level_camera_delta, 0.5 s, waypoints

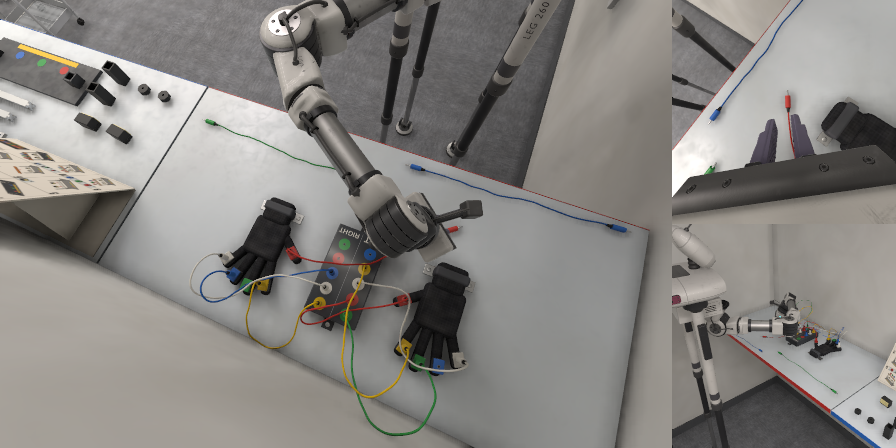R 159 583 168, 48 84 24, 43 1 -90, 20. Base. Camera 1534, -7 95 29, 100 7 0

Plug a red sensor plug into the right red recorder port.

R505542501505512486500
